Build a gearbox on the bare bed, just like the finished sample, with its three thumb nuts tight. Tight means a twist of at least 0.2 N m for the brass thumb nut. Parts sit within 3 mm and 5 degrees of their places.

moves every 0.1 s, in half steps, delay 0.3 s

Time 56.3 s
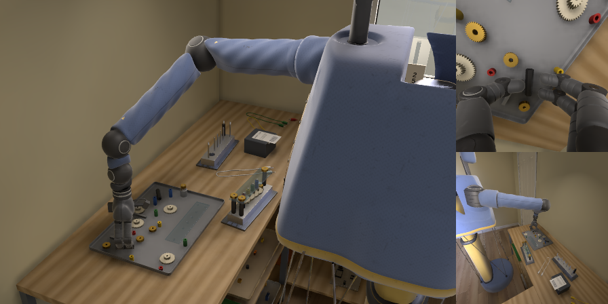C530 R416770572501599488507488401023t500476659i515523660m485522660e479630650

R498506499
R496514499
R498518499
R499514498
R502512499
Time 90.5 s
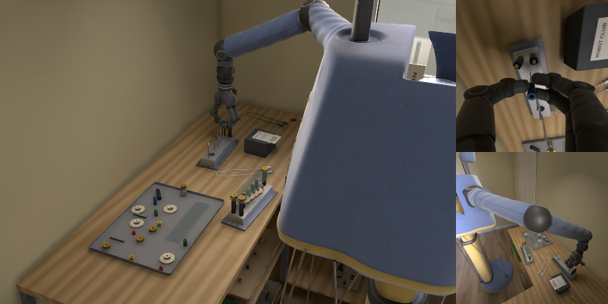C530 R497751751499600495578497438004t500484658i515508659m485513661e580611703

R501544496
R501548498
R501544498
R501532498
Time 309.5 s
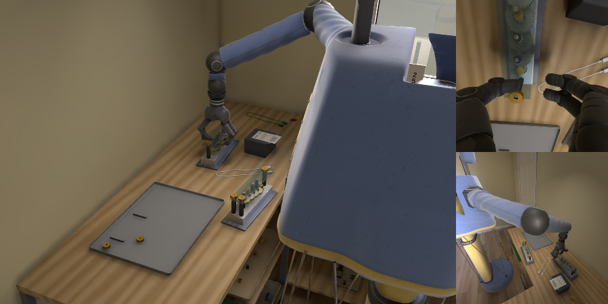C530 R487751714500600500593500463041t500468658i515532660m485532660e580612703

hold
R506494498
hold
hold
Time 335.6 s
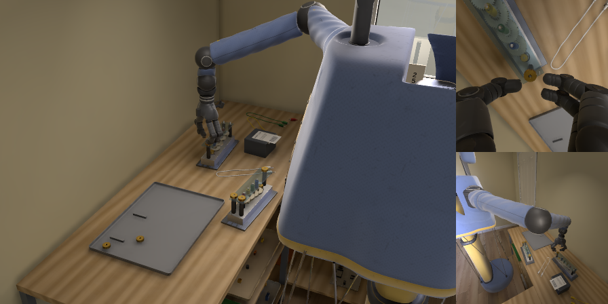C530 R478743705500600500556500417034t500471658i515528660m485528660e576613703

R445506370498530501500e419516487
R445508370498534501500e416518483
R447508370498536501500e410522479
R446506368498536501500e409522475
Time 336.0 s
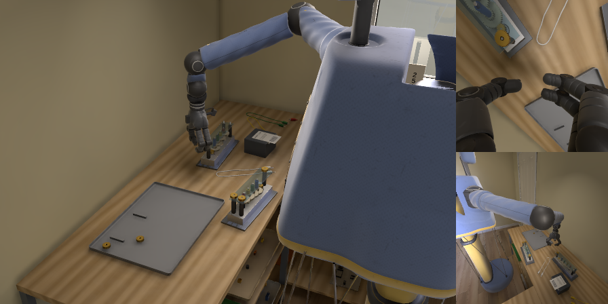C530 R467743681500600500541500409034t500471658i515528660m485528660e562615701

R444506368498538501500e405524470
R446508368500540500500e402526464
R446508368500540500500e400528459
R445506370498538501500e400530452
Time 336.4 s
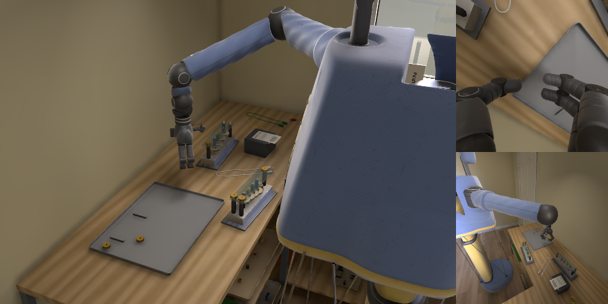C530 R455746654500600500516500401034t500471658i515528660m485528660e542619696

R445506370498536501500e401532446
R447508370498534501500e404532443
R445510370500532500500e390506430
R447514370500530500500e390500424
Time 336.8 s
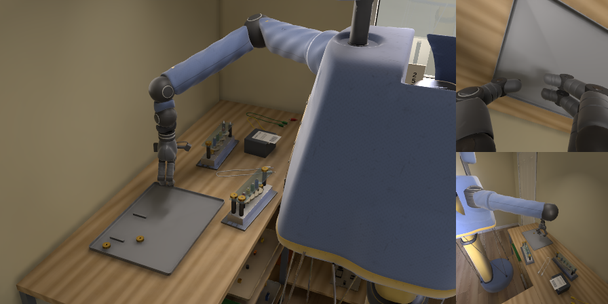C530 R443748627500600500487500401034t500471658i515528660m485528660e520624686

R446522374500526500500e402516423
R453538385498520501500e420538426
R463552409499510502500
R479566442
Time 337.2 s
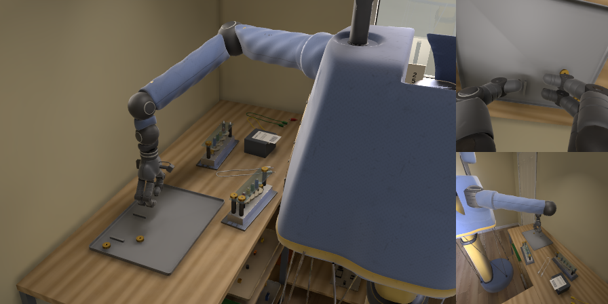C530 R431751600501600500465500406034t500471658i515528660m485528660e497626670

R490564472501500502500
R499552490
R501530498
R502514501
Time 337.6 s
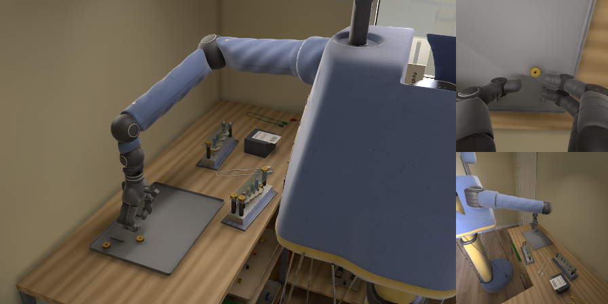C530 R424763583501600500458500409034t500471658i515528660m485528660e488636658

R500502500
hold
R501498498
R501498498
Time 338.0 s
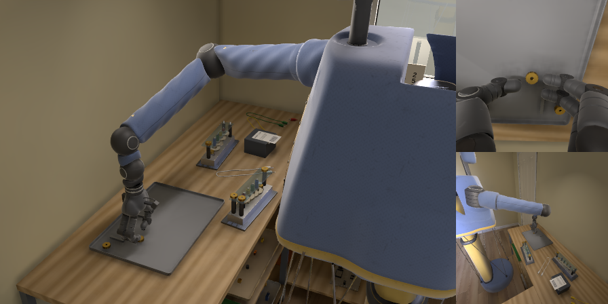C530 R424770583500600500458500409034t500471658i515528660m485528660e488639657

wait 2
R503508497t500501500i500499500
R506520498t500504499i500497499m500498499
R506524498t500503500i500497500m500497500e501512498
R504520499t500503499i500497499m500497499
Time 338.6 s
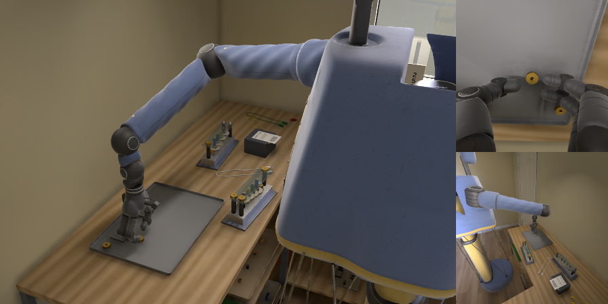C530 R424770583500600500458500409034t500471658i515528660m485528660e488640658

R502516499t500506498i500495498m500495498
R501514498t500500501i500499500m500499500
R501508498t500500501i500498500m500498500
R501502498t500497501i500502501m500501501
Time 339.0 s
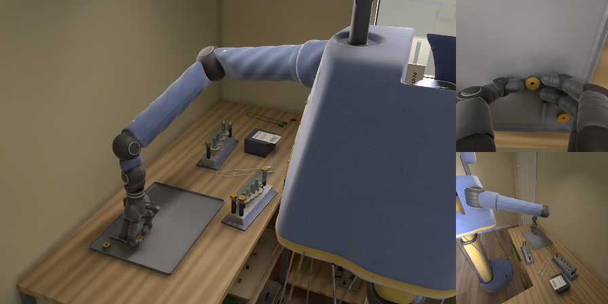C530 R425775583500600500458500409026t500475657i515524659m485525659e488642657

Rt500498501m500501501
hold
R501498498
hold
hold
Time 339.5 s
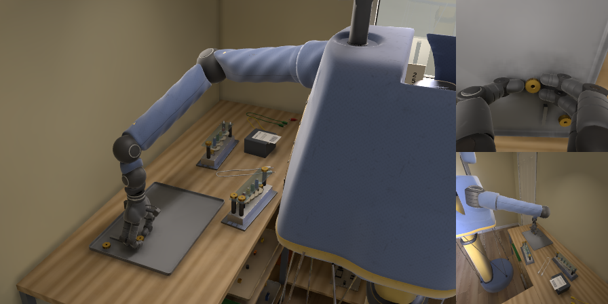C530 R425777583500600500458500409028t500474659i515524660m485524660e488643656

hold
Rt500506500i500495500m500495500
hold
Rm500495500
Rt500503500i500495500m500495500
Rt500499500i500495500m500495500
Rt500498500m500501500
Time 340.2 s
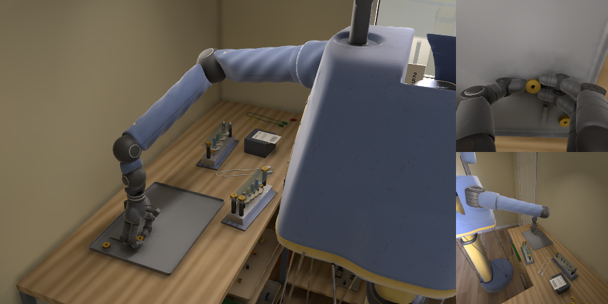C530 R425777583500600500458500409019t500479659i515521660m485521660e488643656

Rt500500499i500501500m500499499
Rt500503498i500500499m500499499
Rt500505498i500499499m500497499
Rt500503499
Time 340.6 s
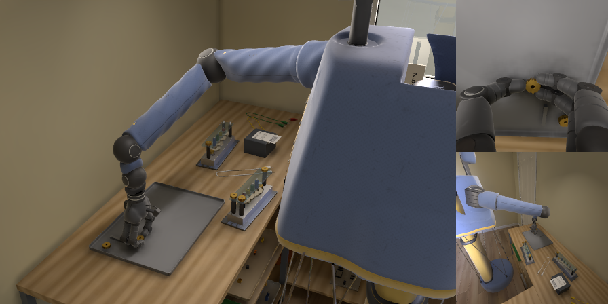C530 R425777583500600500458500409017t500478659i515517660m485518660e488643656

Rm500497499
hold
Rt500503499i500498499m500497499
R501486498
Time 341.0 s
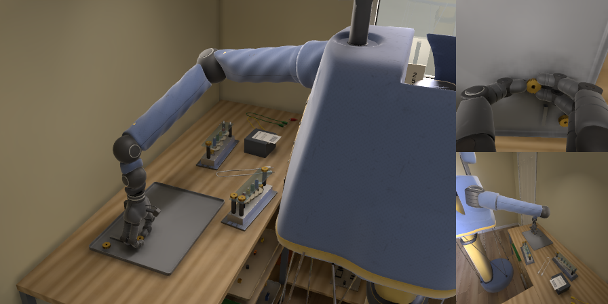C530 R425777583500600500458500409015t500480658i515517660m485518660e488643656

R501466498i500497499m500496499
R499438498
R500414500e500452515
R506408507m500496498e506446521
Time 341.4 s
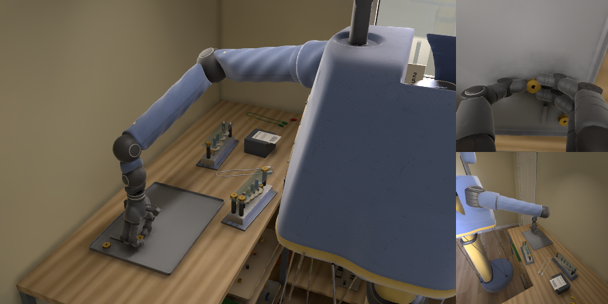C530 R425774583500600500458500409015t500480658i515517660m485518660e488642657

R511414522t500504498i500497499e517448530
R524432551m500495498e539456547
R536446585e562464563
R547460609t500505498e582470574
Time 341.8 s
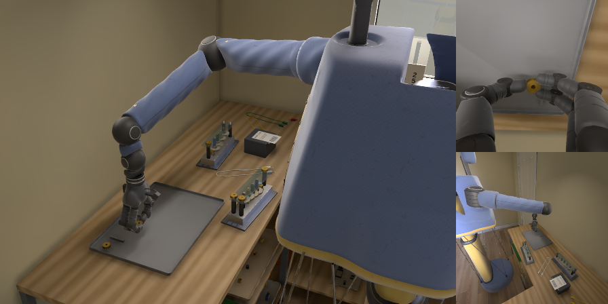C530 R426759584499600500458500409014t500480658i515517659m485517660e489634660

R550476621e593476575
R552486624e595484568
R552492624499502498500e601484566
R553492624e599484558
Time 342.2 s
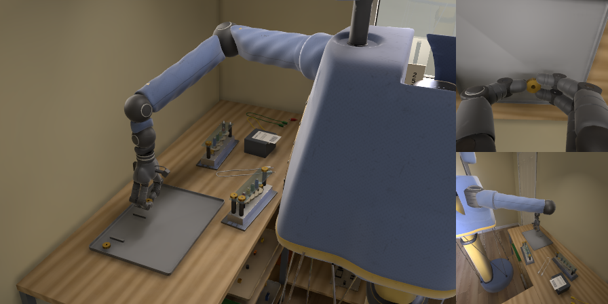C530 R435748607499600500458500409014t500480658i515517660m485517660e506624677

R553492624e599486552
R550490625e599490546
R552494624e593490539
R553494622e589488534
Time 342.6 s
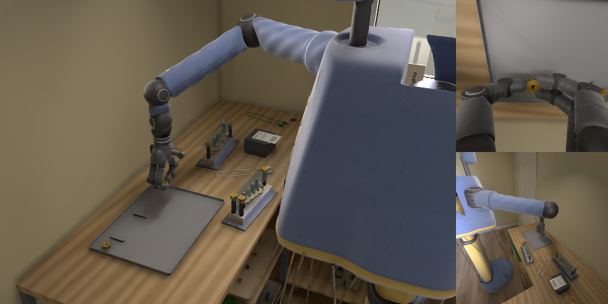C530 R444747630500600499458499409014t500480658i515517660m485517660e522621687

R553492622502502499500e593490531
R552490624e589492526
R552492624e579492520
R552490624e578494517
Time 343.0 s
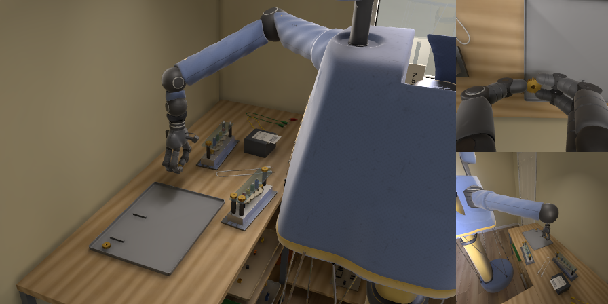C530 R457746660500600499457499410014t500480658i515517660m485517660e548617698

R552492624e569494513
R553492624e564492510
R552492624e559498508
R553492624502502499500e554500505
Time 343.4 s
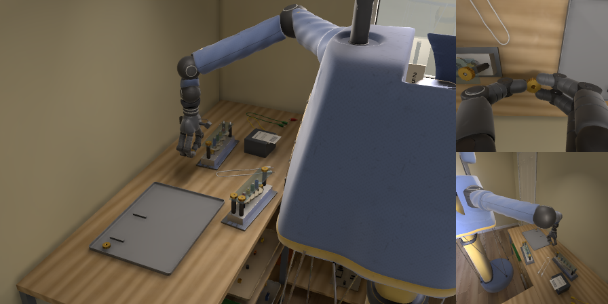C530 R467745687500600499457499410014t500480658i515517660m485517660e565615701

R552492624e540496503
R552492624e534496500
R551490623e523500501
R553492622e516502499
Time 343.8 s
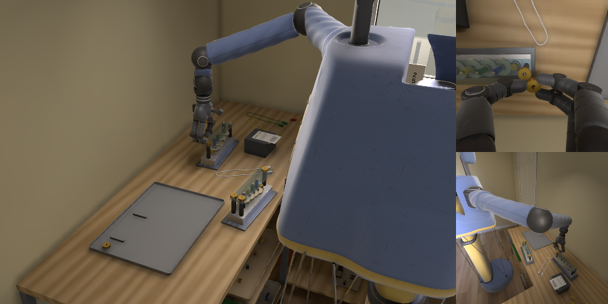C530 R477745710500600499456499410014t500480658i515517660m485517660e575614703

R553492622e504504501
R550496619t500504499i500496499m500495497e495504497
R547502609504502501500e489506499
R536508585
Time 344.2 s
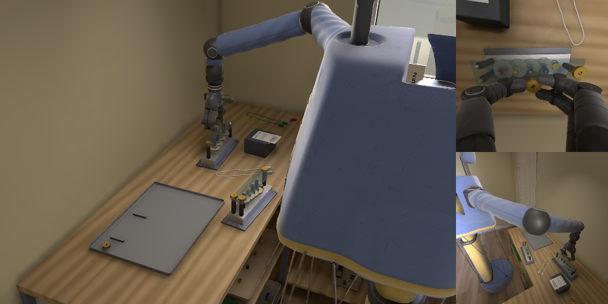C530 R488744737500600499456499410014t500480658i515517660m485517660e581614703

R524514553
R512514526
R504506507502500499500
hold
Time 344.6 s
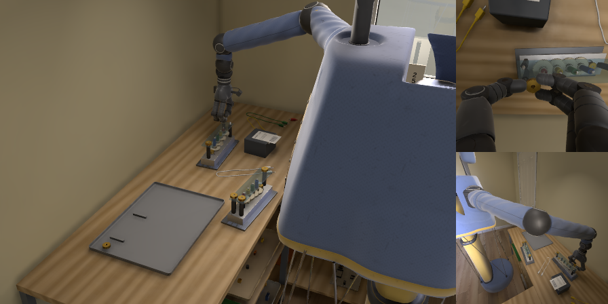C530 R497746759500600499455499410014t500480659i515516660m485517659e580614703

hold
hold
hold
hold
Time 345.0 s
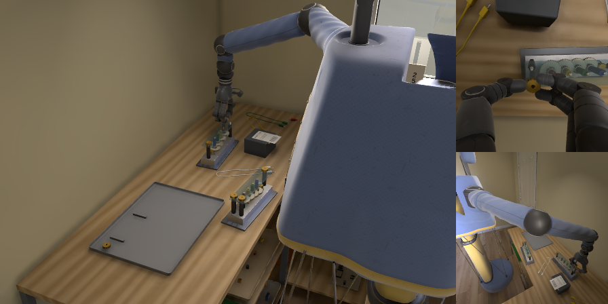C530 R498747760500600500455500410014t500480659i515516660m485517659e580615703

hold
hold
R501494496
hold
R501494496
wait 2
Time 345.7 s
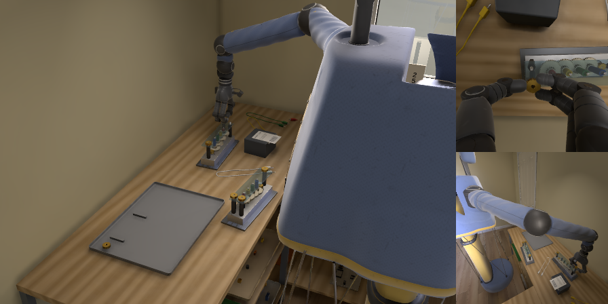C530 R497747760500600500455500410014t500480659i515516660m485517659e580615703

hold
R499498498
R496498501
R493500504
R496502501
R499506498
R503506497
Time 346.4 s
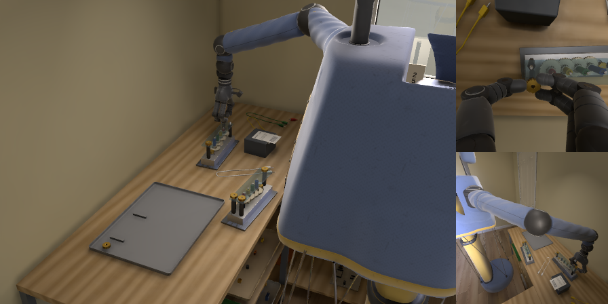C530 R496748761500600500455500410014t500480659i515516660m485517659e578615703

R501504498
R501506498t500504498i500498498m500497499
R501506496t500503498
R501502496
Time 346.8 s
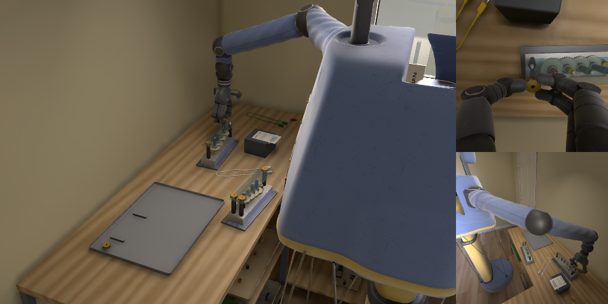C530 R496749761500600500455500410014t500480659i515516660m485517659e577616703

R501494498i500498499
R501494496t500505498
R501496496
hold
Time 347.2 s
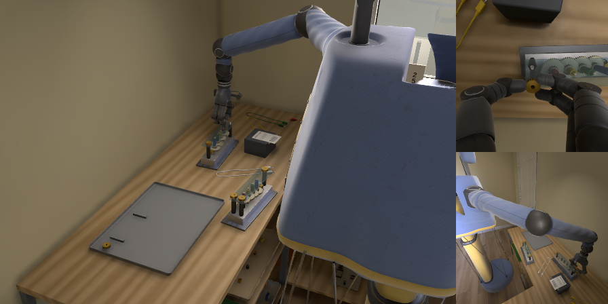C530 R496751761500600500455500410014t500479659i515516659m485516659e577617703

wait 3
Rt500502499i500499499m500499499
R499496496t500499500i500501500m500501500
Rt500498500i500502500m500502500
Rt500497500i500503500m500503500
Rt500496500i500504500m500504500
Rt500491501i500510500m500509500
Rt500489501i500513501m500512501
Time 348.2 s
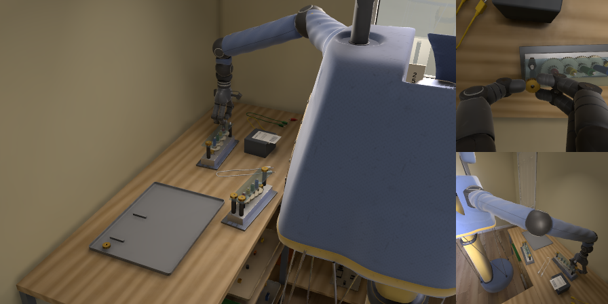C530 R496751761500600500455500410017t500477659i515517659m485518660e577617703

Rt500492501
Rm500506500
Rt500500499m500503500
hold
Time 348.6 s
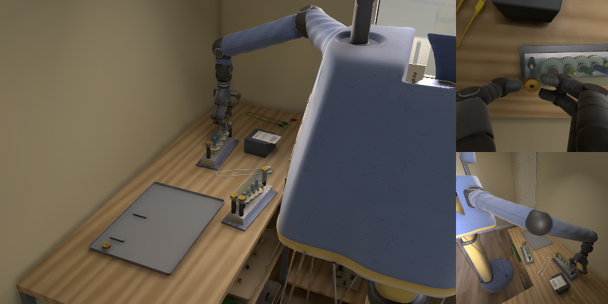C530 R496751761500600500456500410033t500469660i515526660m485526660e577617703

Ri500501500
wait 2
R501486496
R500472494
R499470496494482500500
R499482498487454498500
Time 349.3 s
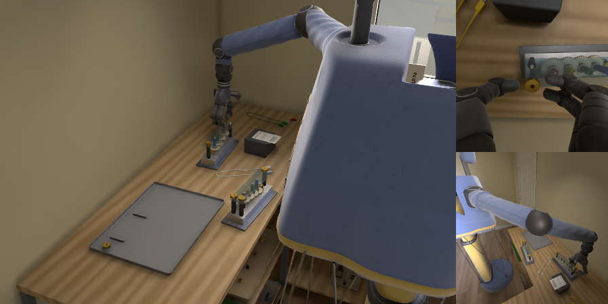C530 R496751761500600500455500410043t500466659i515532660m485532660e577617703

R499494498480434497500
R499498498477428499500
R500504500475428501500
R501510498476430503500e371528472
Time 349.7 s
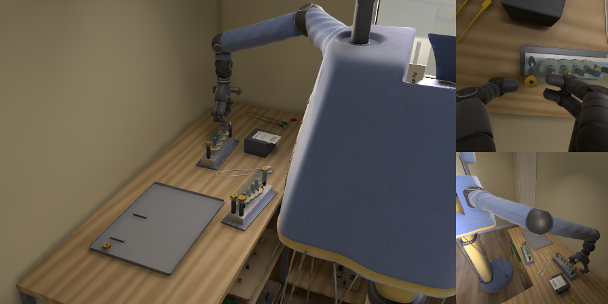C530 R496746761501600494476494403043t500467659i515532660m485532660e571615702

R501508496482448503500
R501498498492474502500
R505496496
hold
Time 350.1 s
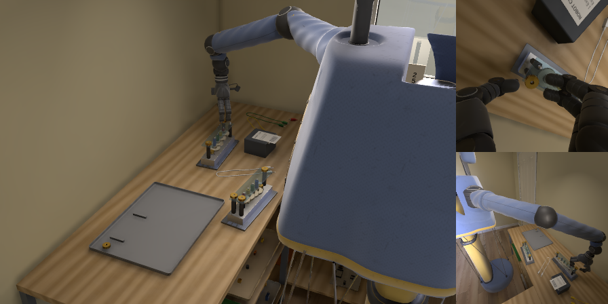C530 R496748761506598479521478405043t500467659i515532660m485532660e556617699

hold
hold
hold
hold
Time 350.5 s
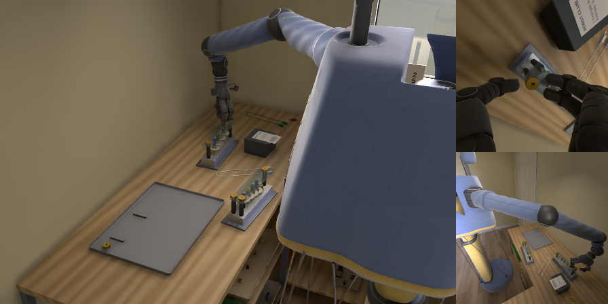C530 R496749761508597477532475408043t500467659i515532660m485532660e550618698

hold
hold
hold
R505496494
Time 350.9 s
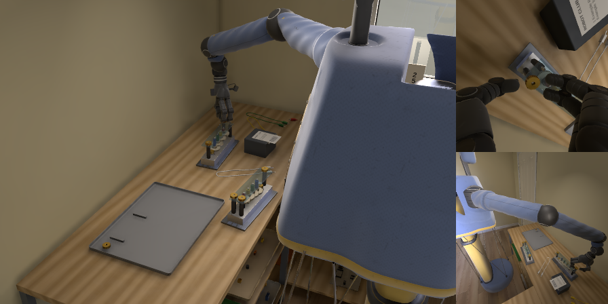C530 R495749761508597477532475408043t500467659i515532660m485532660e550618698

R507496494
hold
hold
R498496492
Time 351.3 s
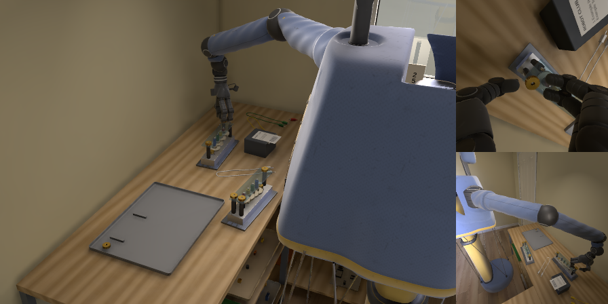C530 R496749761508597477532475408043t500467659i515532660m485532660e550618698

R479496471
R466496448
R485494444
R518494461
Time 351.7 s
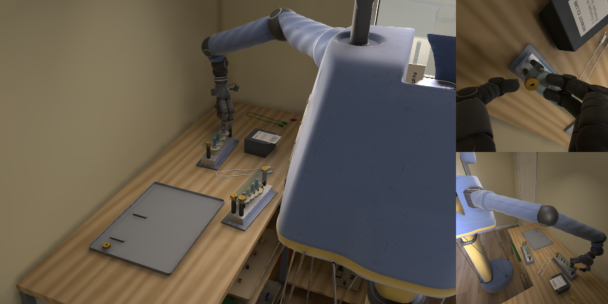C530 R496749761508597477532475408043t500467659i515532660m485532660e551618698

R532494497
R526496524
R527498527
R535498519t500501499
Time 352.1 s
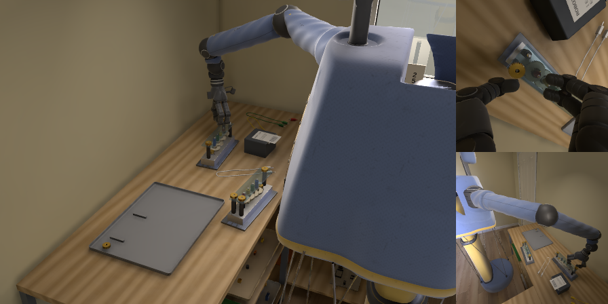C530 R494748752508597477532476408043t500466659i515532660m485532660e558615700

R541498505
R542496494t500505499
R537496478
R530496474t500507499
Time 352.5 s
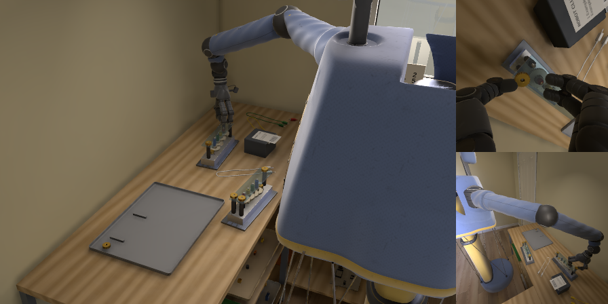C530 R496749757508597477533475409046t500463659i515532660m485532660e557616700

R522496498t500507498
R508496527
R468498534500500500500t500499500
R433498520
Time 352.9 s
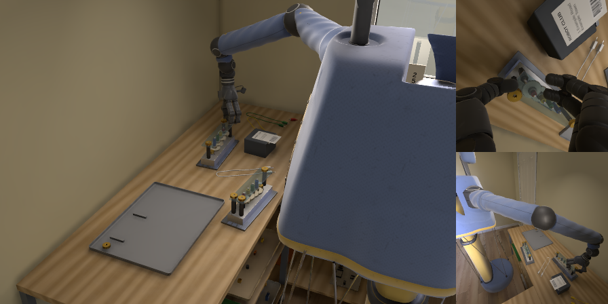C530 R505749754508597477532476408042t500467659i515532660m485532660e567615702

R424496483t500497501
R446494451
R488492445
R521494458
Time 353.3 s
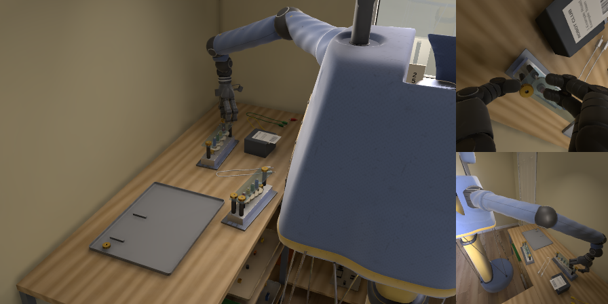C530 R496749760508597476532475408041t500468658i515532660m485532660e551619698

R534496494
R524496524
R526500530e470512490
R533500519
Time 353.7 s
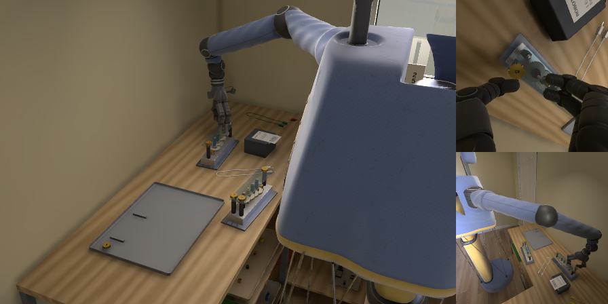C530 R494748751507597477532476408043t500466659i515532660m485532660e559616700

R541496505
R542496494t500504499
R538494480t500506499
R530496474t500507499
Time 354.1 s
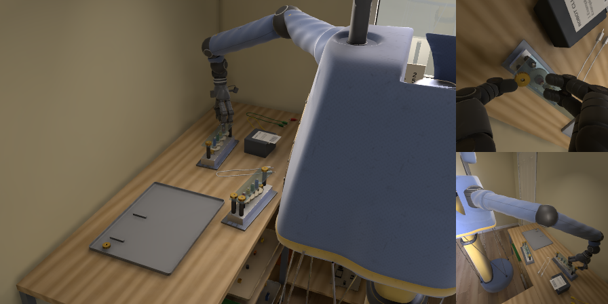C530 R497749757508597477533476409047t500463659i515532660m485532660e559616700

R522496498t500507499
R508496527t500504499
R468498534t500499500
R433498520
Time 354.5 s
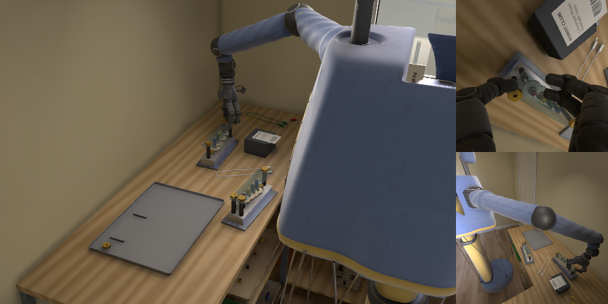C530 R504749755507597477532476408043t500466659i515532660m485532660e567615702

R424496483t500497500
R446494451
R488492445t500499500
R522494460
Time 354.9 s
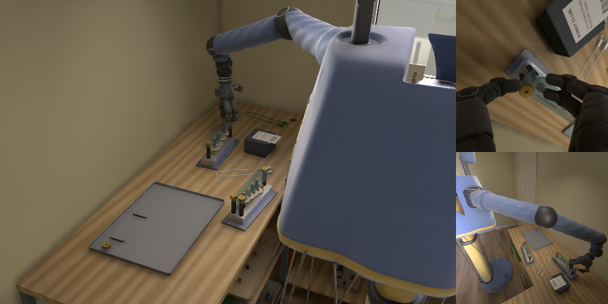C530 R496749760508597476532475408042t500468658i515532660m485532660e551619698

R534496494
R524498524
R527500529
R534500517t500502500
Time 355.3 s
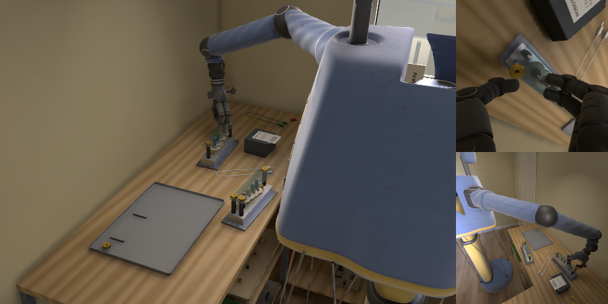C530 R493748752508597477532476408043t500466658i515532660m485532660e558616700

R541498505t500503500
R542496494
R537496478t500507499
R532496474
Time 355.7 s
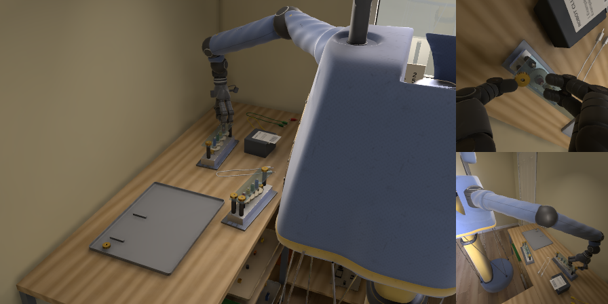C530 R497749757508597477532476409047t500462659i515532660m485532660e560617700

R522496498t500506498
R508496527t500503499
R470498532t500499500e406522480
R439498520t500497501
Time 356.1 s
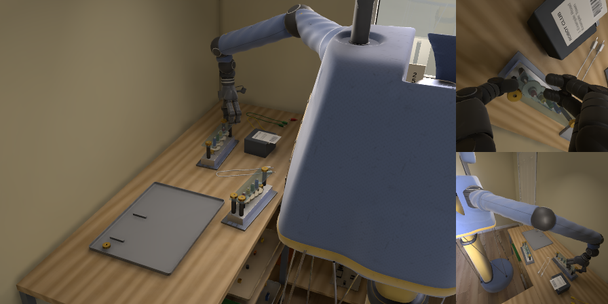C530 R505749754507597477532476408041t500468659i515532660m485532660e568616702

R447496505
hold
R505492496
hold
